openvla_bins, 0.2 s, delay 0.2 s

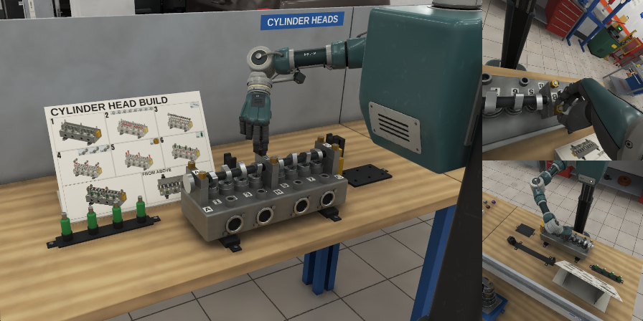R 50 -34 1195, -4 91 41, -11 41 -91, 8, tips 10 36 123, 26 61 126, 6 56 124, -10 42 56, -22 42 51. Base. Camera 640, 3 -91 -42

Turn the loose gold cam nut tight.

129 118 124 128 128 128 55 130 122 128 127 132 128 128 135 128 128 127 130 128 127 129 128 128 128
